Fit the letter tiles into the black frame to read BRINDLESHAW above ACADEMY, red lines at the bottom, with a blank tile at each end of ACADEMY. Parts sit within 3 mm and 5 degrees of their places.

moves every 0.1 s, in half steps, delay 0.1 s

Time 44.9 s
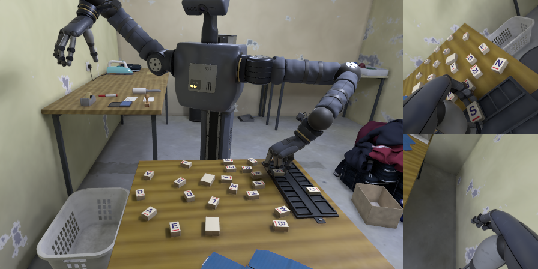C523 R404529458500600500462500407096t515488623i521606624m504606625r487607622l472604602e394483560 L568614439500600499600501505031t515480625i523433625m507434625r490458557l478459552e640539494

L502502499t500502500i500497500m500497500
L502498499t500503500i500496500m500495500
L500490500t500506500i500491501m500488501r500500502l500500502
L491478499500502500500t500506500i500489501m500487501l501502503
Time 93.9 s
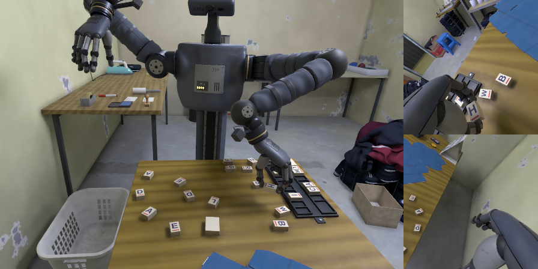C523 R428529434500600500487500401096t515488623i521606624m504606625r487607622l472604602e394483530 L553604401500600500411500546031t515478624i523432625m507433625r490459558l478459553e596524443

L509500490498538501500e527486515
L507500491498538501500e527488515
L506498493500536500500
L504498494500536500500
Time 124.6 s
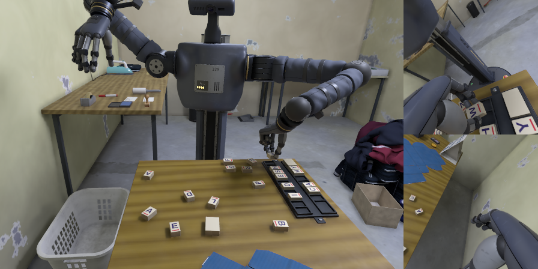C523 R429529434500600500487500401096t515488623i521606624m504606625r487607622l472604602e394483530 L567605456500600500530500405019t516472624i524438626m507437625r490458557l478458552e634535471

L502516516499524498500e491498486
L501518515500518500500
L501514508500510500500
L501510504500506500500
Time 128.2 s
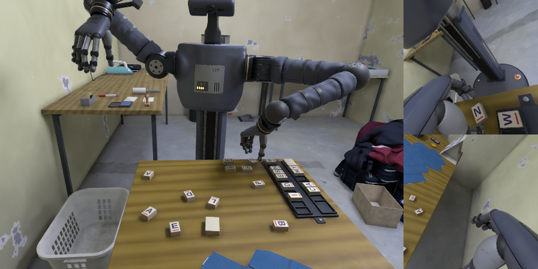C523 R428529434500600500487500401096t515488623i521606624m504606625r487607622l472604602e394483530 L552610463500600500545500411053t515488625i524419626m507419625r490459565l479461559e629536465

hold
hold
L500512500t500495500i499505500m500505500
L500522500501498502500
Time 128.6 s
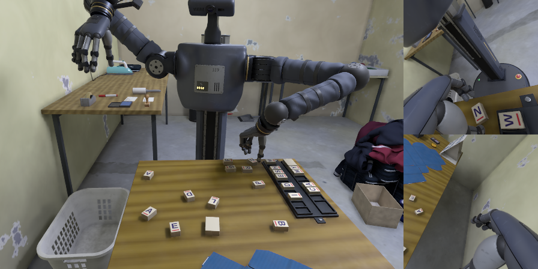C523 R428529434500600500487500401096t515488623i521606624m504606625r487607622l472604602e394483530 L551611463501600500546500411053t515488625i524419626m507419625r490460566l479461559e628537464

L500524500t500495500i500505500m500505500
L500520500t500496500i500506500m500505500
L500512500t500496500i500506500m500505500
L500504500t500496500i500506500m500505500
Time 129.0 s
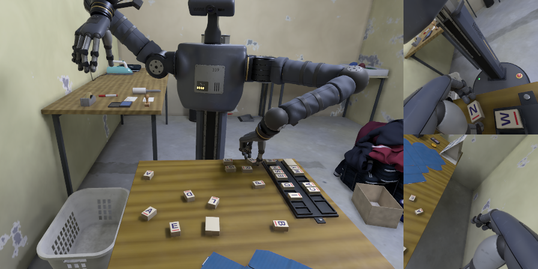C523 R429529434500600500487500401096t515488623i521606624m504606625r487607622l472604602e394483530 L551616463500600501547501412041t515482625i524425626m507426625r490460566l479461559e628539464

Lt500496500i500506500m500505500
Lt500495500i500506500m500505500
L500496500t499500500i500502500m500505500
L500490500t500495499i500503499m500501499
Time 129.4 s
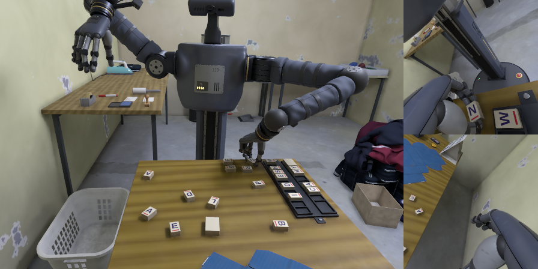C523 R428529434500600500487500401096t515488623i521606624m504606625r487607622l472604602e394483530 L551616463500600501546501411032t515479625i524432626m507431625r490460566l479461559e628539464

L502478495500498500500t501490498i499504499m500502499r500500497l500500498
L505470490499492498500l501500497
L507468480500486500500t501490498i499505499m499504499r500500497e512480515
L512468470500480500500r500500497l501499497e516482520
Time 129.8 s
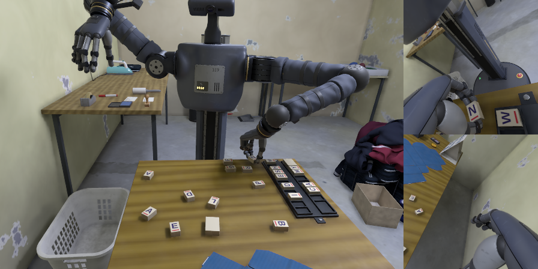C523 R428529434500600500487500401096t515488623i521606624m504606625r487607622l472604602e394483530 L552612462500600500549500413031t515478624i523432626m507431625r490460564l479461558e629538465

L518472457500472500500r500500497
L521478449500466500500
L523484447500464500500r500499497l500500498
L521490443500462500500
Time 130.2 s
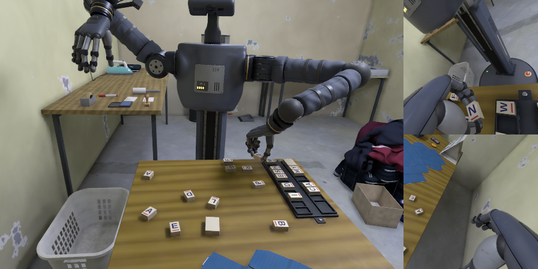C523 R428529434500600500487500401096t515488623i521606624m504606625r487607622l472604602e394483530 L555606454500600500563500422031t515478624i523432626m506432625r490460561l479460555e633535470

L521494443500462500500
L522498445499462498500t500492499r499499499l500499499
L524500444499462498500
L523500442498464501500e505496509
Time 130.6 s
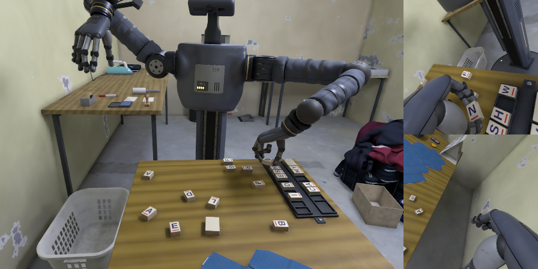C523 R428529434500600500487500401096t515488623i521606624m504606625r487607622l472604602e394483530 L560604441500600501585500447031t515478624i523432626m506432625r490459558l479460553e636536474

L521500443498464501500e505492509
L522500445500462500500
L522500445500462500500
L522500445498462501500
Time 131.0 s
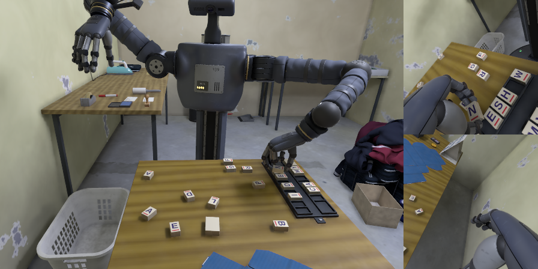C523 R429529434500600500487500401096t515488623i521606624m504606625r487607622l472604602e394483530 L566605428500600501596500473031t515478625i523432626m506432625r490458558l478459552e636535475

L521506449499466498500
L519514454499470498500
L514516463498476501500
L509516473498482501500
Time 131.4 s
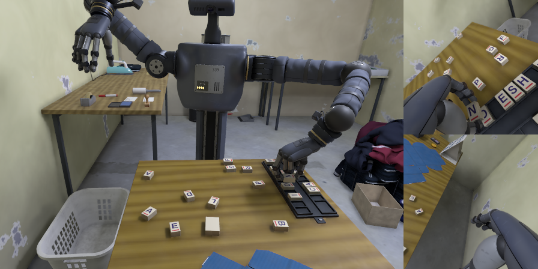C523 R429529434500600500487500401096t515488623i521606624m504606625r487607622l472604602e394483530 L570605418500600501600500496031t515478625i523432626m506432625r490458558l478459552e636536475

L507514485500488500500
L504512492
L501506497
hold
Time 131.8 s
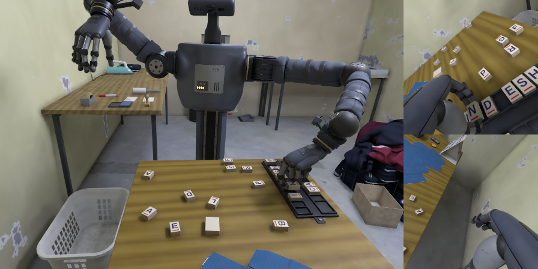C523 R429529434500600500487500401096t515488623i521606624m504606625r487607622l472604602e394483530 L572609412500600500600500509031t515478625i523432626m506432625r490458558l478459552e636537474

hold
L498506501500496500500
L498510501500494500500
L498512501
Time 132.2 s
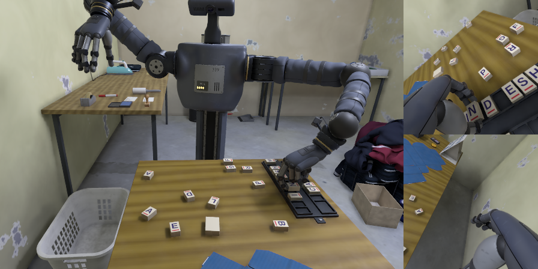C523 R429529434500600500487500401096t515488623i521606624m504606625r487607622l472604602e394483530 L572610412500600500600500510031t515478625i523432626m506432625r490458558l478459552e636537474

L498514501
L500514500
L500510500
L500508500e497498497
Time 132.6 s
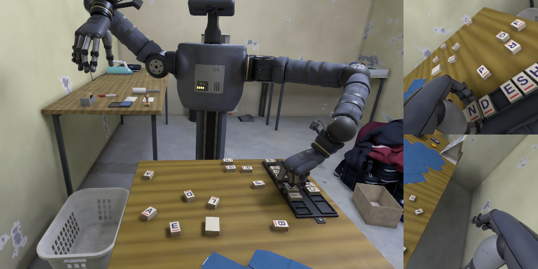C523 R429529434500600500487500401096t515488623i521606624m504606625r487607622l472604602e394483530 L572613412500600500599500511031t515478625i523432626m506432625r490458558l478459552e636538474

L500508500e497494497
hold
hold
hold
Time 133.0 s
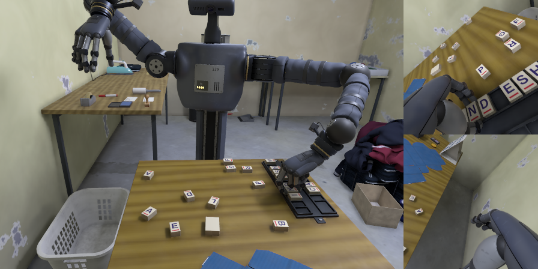C523 R428529434500600500487500401096t515488623i521606624m504606625r487607622l472604602e394483530 L571614412499600500599501511031t515479625i523433626m506432625r490458558l478459552e635538473

Lt500495499i500502499m500501500
L503502501t500499500i500499500m500500501
Lt500501500i500498500m500498500
L500500500t500503500i500497500m500497500
L500496500t500504500i500496500m500496500
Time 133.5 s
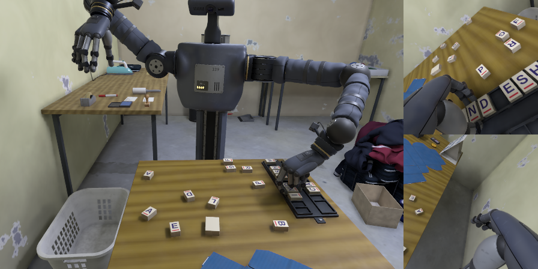C523 R428529434500600500487500401096t515488623i521606624m504606625r487607622l472604602e394483530 L571614412499600500599501511033t515480625i523431626m506432625r490458558l478459552e635538474

L499490498t500507500i500490500m500492500r500500502l500500502
L492478496t500507500i500489500m500490500r500501505l500500503
L482468492t500504499r500500504l500501503
L467466480500502500500r500499503l500500503
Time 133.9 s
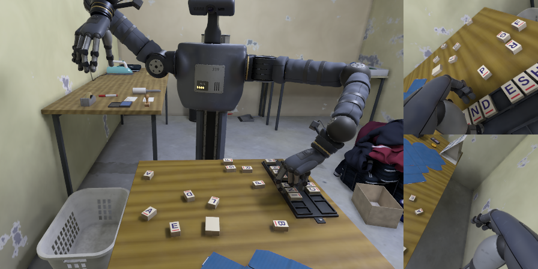C523 R429529434500600500487500401096t515488623i521606624m504606625r487607622l472604602e394483530 L571612412500600500599500511049t514486625i523422626m506423625r490459560l478459554e635537474

L449470468500504500500r500500502l500500502
L431482458500506500500r500500502
L420494451500506500500l500500501e440492433
L414500447500506500500r500500502e428492429
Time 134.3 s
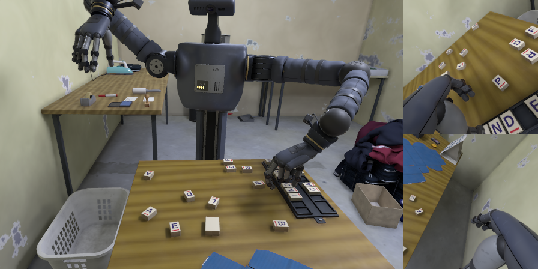C523 R429529434500600500487500401096t515488623i521606624m504606625r487607622l472604602e394483530 L560605405500600500600500508053t514488624i523418626m506419625r490459564l478459557e629535465

L411498446500506500500i500501500
L409500446498506501500r500501501
L409500445498506501500l501501501
L409502446500506500500r500501501
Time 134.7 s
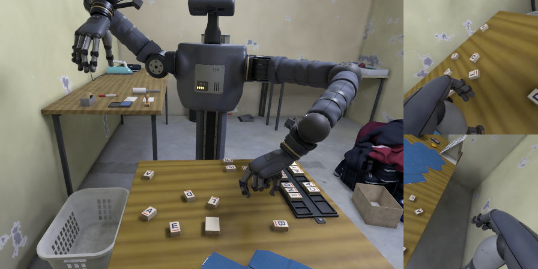C523 R428529434500600500487500401096t515488623i521606624m504606625r487607622l472604602e394483530 L541605393500600500600500504053t514488624i523419626m506419625r490459565l478459558e612535450

L409504446500506500500e400512456
L417510450497504499500l501501501
L428514457497504499500
L444516465498504501500
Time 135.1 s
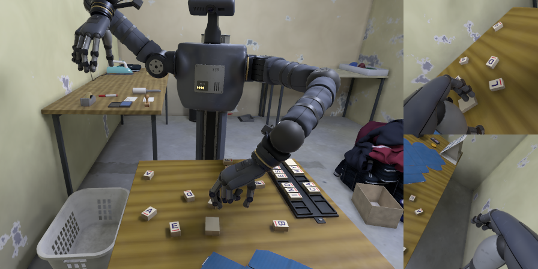C523 R428529434500600500487500401096t515488623i521606624m504606625r487607622l472604602e394483530 L521606381500600501600500499053t514488624i523419626m506419625r490460566l479461559e590539439

L458516473
L475516484
L486512492
L494506496
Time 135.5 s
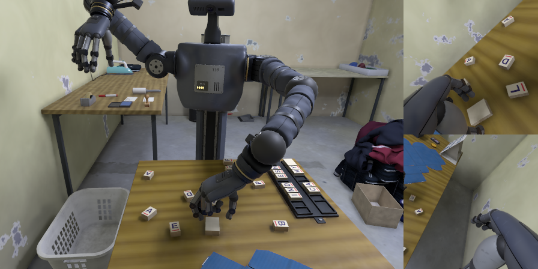C523 R428529434500600500487500401096t515488623i521606624m504606625r487607622l472604602e394483530 L511610375500600500600500497053t514488624i523419626m506419625r490460566l479461559e575545436

L499500498500502500500
hold
hold
L500512500t501495501i500504500m500504501
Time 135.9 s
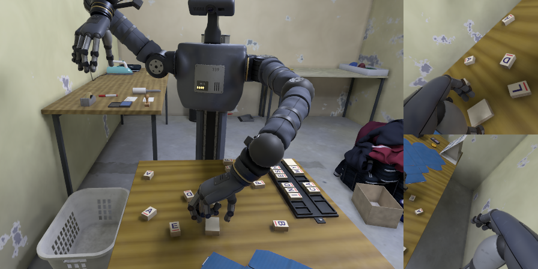C523 R429529434500600500487500401096t515488623i521606624m504606625r487607622l472604602e394483530 L510611375500600500600500496053t514488624i523419626m506419625r490460566l479461559e573546436

L500522500i500505500
L498524501t500495500i500505500m500505500
L500520500t500496500i500505500m501506500
L500512500t500496500i500506500m501506500
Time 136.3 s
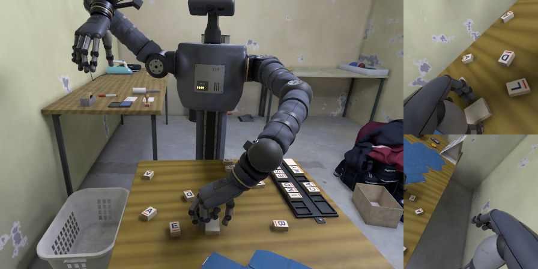C523 R428529434500600500487500401096t515488623i521606624m504606625r487607622l472604602e394483530 L510615375500600500600500497044t515483625i523424626m506423626r490460566l479461559e572548436

L500506500t500496500i500506500m500506500
Lt500496500i500506500m500506500
L501500502t500495500i500506500m500506500
L500494500t500499500i500501500m500501500
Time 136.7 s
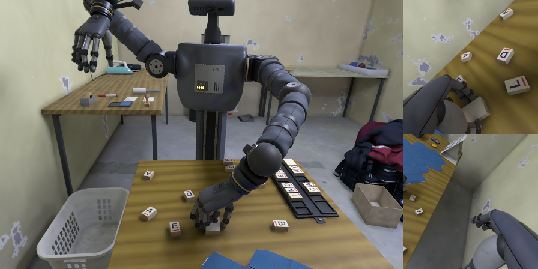C523 R428529434500600500487500401096t515488623i521606624m504606625r487607622l472604602e394483530 L510616375500600500600500496033t515479625i523431626m506431626r490460566l479461559e571549437

L503488501t500494499i500502499m500502499r500500498l500500499
L510478503t501491498i500503499m500503498r500500497l500500497e517478500
L521470505
L538466511500498500500t500491498i499505499m499505498r500500497l501499497
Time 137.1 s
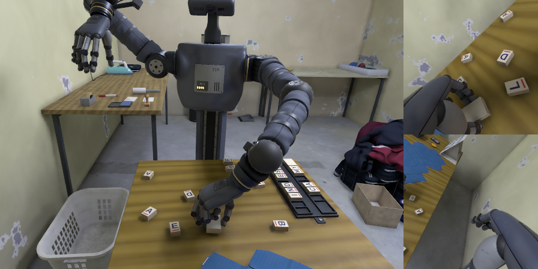C523 R428529434500600500487500401096t515488623i521606624m504606625r487607622l472604602e394483530 L511614375500600500600500497032t515478625i524432626m507432626r490460565l479461558e573547436

L557468515i499506499r500500497
L578472520500496500500r500500497l501499498
L590476524t501492499i500505499m500505499r500500497l500500498e593472527
L600482527500496500500e591478532
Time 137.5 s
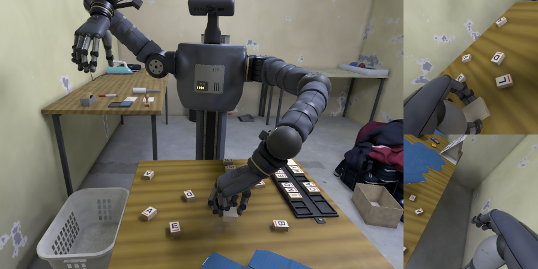C523 R428529434500600500487500401096t515488623i521606624m504606625r487607622l472604602e394483530 L523607378500600500600500499031t515478624i523432626m506432625r490460561l479460555e588541439

L602488528500496500500r500499498l500499498e587484538
L602494528500496500500e583490544
L602500528502496499500e575498546
L602502528502494499500r500499499e570498549
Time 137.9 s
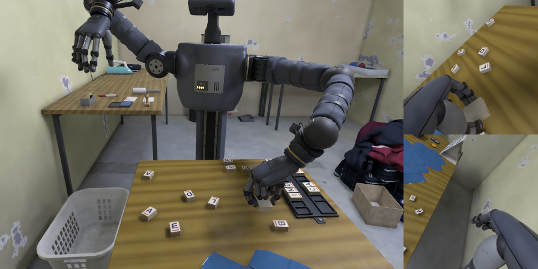C523 R429529434500600500487500401096t515488623i521606624m504606625r487607622l472604602e394483530 L545604384500600499600500502031t515479625i524433626m506432626r490459559l479459553e608537447

L602500528e563498549
L602498528502496499500e557500549
L600500527502496499500e551500549
L595506524500496500500e541500542
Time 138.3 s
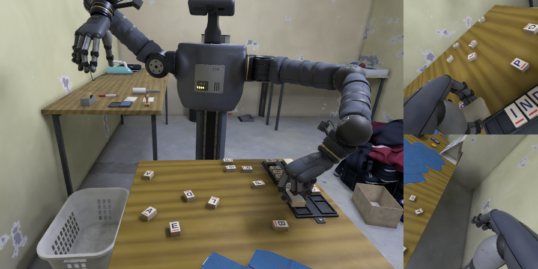C523 R429529434500600500487500401096t515488623i521606624m504606625r487607622l472604602e394483530 L568604391500600500600500505031t515479625i524433626m506432626r490458558l479459552e623537458

L583512522500496500500
L565516518
L547516512502498499500
L531516508
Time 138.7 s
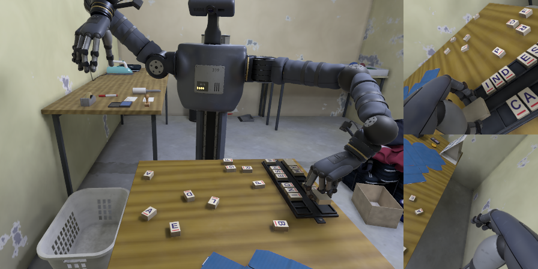C523 R429529434500600500487500401096t515488623i521606624m504606625r487607622l472604602e394483530 L586607396500600499600500508031t515479625i524433626m506432626r490458558l479459552e631538467

L516512503
L507506502
hold
hold
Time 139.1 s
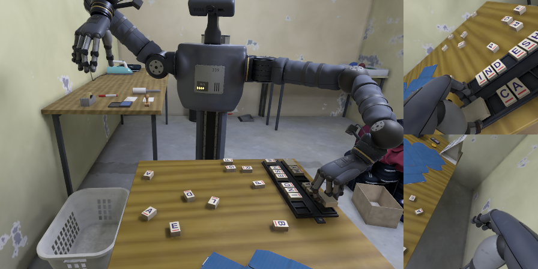C523 R429529434500600500487500401096t515488623i521606624m504606625r487607622l472604602e394483530 L591609397500600500600500509031t515479625i524433626m506432626r490458558l479459552e632539468

hold
L497504499
L496510500
L496514501
L498514501
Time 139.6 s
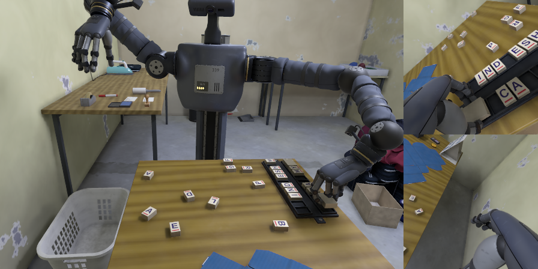C523 R429529434500600500487500401096t515488623i521606624m504606625r487607622l472604602e394483530 L591611397500600500600500509031t515479625i524433626m506432626r490458558l479459552e631540468

L500512500
L500510500498498501500
L500510500
L500508500500500500500
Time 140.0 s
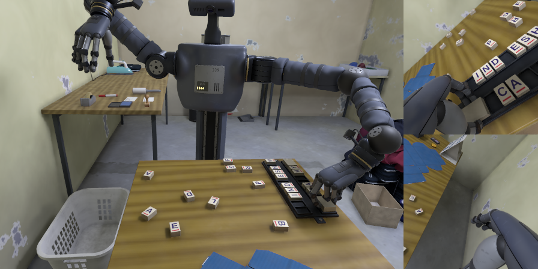C523 R429529434500600500487500401096t515488623i521606624m504606625r487607622l472604602e394483530 L591613397500600500600500509031t515479625i524433626m506432626r490458558l479459552e631541468

hold
hold
Lt501493499i499503499m500502500r500499499
L502502499t500497500i500501500m500501500r500500499
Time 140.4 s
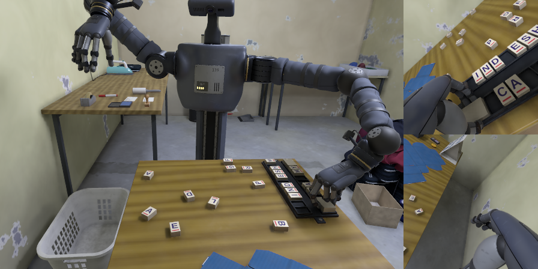C523 R428529434500600500487500401096t515488623i521606624m504606625r487607622l472604602e394483530 L590614397500600500600500509031t515479625i524433626m506433625r490458558l479459552e631541468

Lt500501500i500499500m500499500r500501500
Lt500502500i500498500m500498500r500500501
L502498499t500503500i500496500m500496500
L500490500t500504500i500495500m500495501
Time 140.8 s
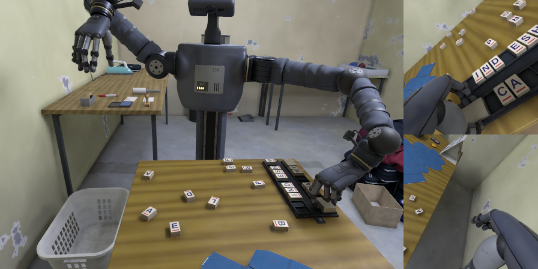C523 R428529434500600500487500401096t515488623i521606624m504606625r487607622l472604602e394483530 L590614397500600500600500509034t515481625i524432626m506432625r490459558l479459552e631541468

L492478501500496500500t500508500i500488500m500488501r500501503l500501503
L484468502500492500500t500505499m500490500r500501505l500501504
L468466501500488500500l500501503
L451468501500482500500i500498500r500501504l500500502e502476506
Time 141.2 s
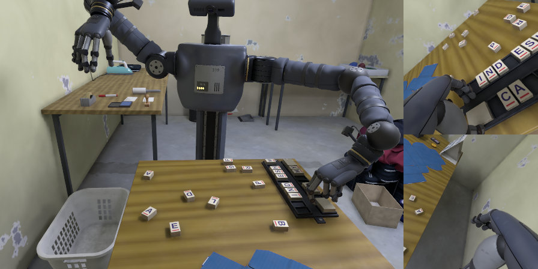C523 R429529434500600500487500401096t515488623i521606624m504606625r487607622l472604602e394483530 L589610397500600500599500512051t515487625i524421626m506421626r490459561l478460555e632540469

L435482503500474500500r500500502l500500502
L422492502500470500500r500500502
L416500504500468500500l500500502
L413498503500466500500
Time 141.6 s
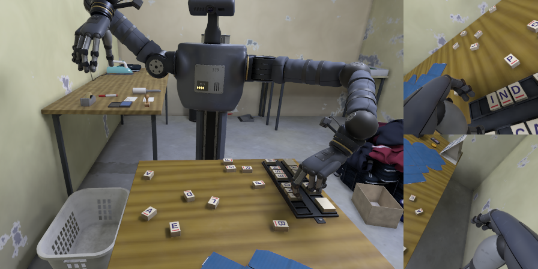C523 R429529434500600500487500401096t515488623i521606624m504606625r487607622l472604602e394483530 L575605397500600500595500530054t515488624i524419626m506419625r490460565l478460558e632536469

L412500503501464502500e478470476
L412500503499464503500l501501501e468464467
L413500503500464500500e463472463
L412500503500464500500e459490460
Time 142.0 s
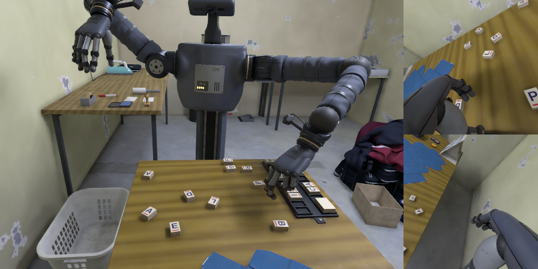C523 R429529434500600500487500401096t515488623i521606624m504606625r487607622l472604602e394483530 L556605397500600500584500554054t515488624i524419626m506419625r490460566l478460559e627530464

L412500503500464500500e454498457
L413500503501464502500
L413500501499464503500
L413504501498464501500
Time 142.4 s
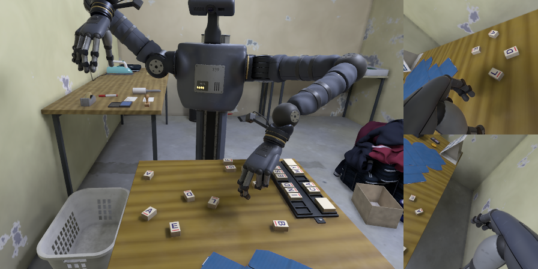C523 R429529434500600500487500401096t515488623i521606624m504606625r487607622l472604602e394483530 L536606398500600500567499574054t515488624i524419626m506419625r490460566l479461560e617528454

L419508501500466500500
L430512501500470500500e432512461
L445516501498476501500e442510471
L460516502498484501500
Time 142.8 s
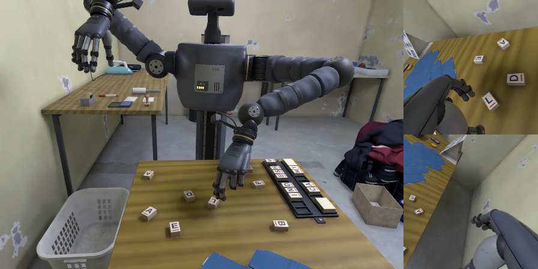C523 R428529434500600500487500401096t515488623i521606624m504606625r487607622l472604602e394483530 L519607398500600500547500588054t515488624i524419626m506419625r490460566l479461560e602531444

L477514500500490500500
L487512500500494500500
L494506500
hold
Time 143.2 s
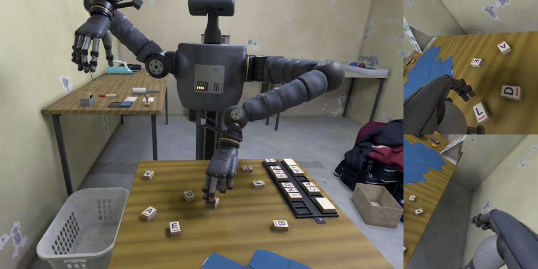C523 R428529434500600500487500401096t515488623i521606624m504606625r487607622l472604602e394483530 L512611398500600500539500592054t515488624i524419626m506419625r490460566l479461560e595533441

hold
hold
L500512500t500494500i500505499m500505500
L500524500i500505499
L500524500i500505500m500505500
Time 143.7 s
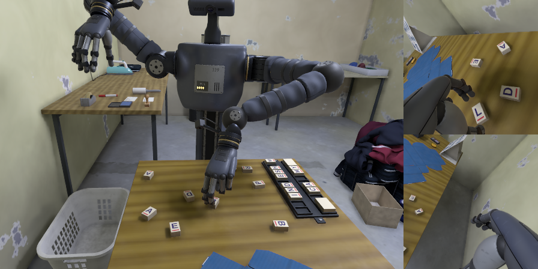C523 R428529434500600500487500401096t515488623i521606624m504606625r487607622l472604602e394483530 L512611398500600499538500592053t515488624i524419626m506419625r490460566l479461560e595534441

L499518498t500496500i500504500m500505500
L500512500i500504500m500505500
L500506500t500497500i500504500m500505500
Lt500497500i500504500m500505500
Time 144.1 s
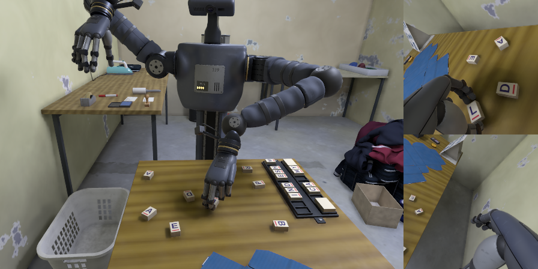C523 R428529434500600500487500401096t515488623i521606624m504606625r487607622l472604602e394483530 L512616398500600500539500592039t515481624i524426625m506427625r490460566l479461560e594537441

Lt500497500i500504500m500505500
L500496500t499496500i500504500m500505500
L501488502t499501500i500504500m500499500
L506478504500502500500i500504500
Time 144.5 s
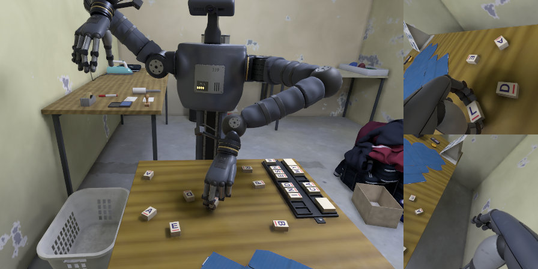C523 R428529434500600500487500401096t515488623i521606624m504606625r487607622l472604602e394483530 L512616398500600500539500592033t515479624i524431625m506432626r490460566l479461560e594537441

L513470506501506502500t500495499i499500500m500503499
L526466512501512502500t501490499i499500500m500506499r500500497l500500498
L539468518500520500500m500505499e550468524
L549472522500526500500i500503499l501500497
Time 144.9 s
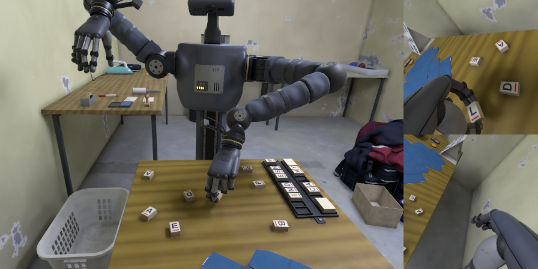C523 R428529434500600500487500401096t515488623i521606624m504606625r487607622l472604602e394483530 L515610400500600500543501590032t515479624i523431625m506432625r490460565l479461559e599534443

L557476526502530499500m500505498r500500497
L564484529502534499500l501500497
L567490530500534500500r500500497
L567496530500534500500
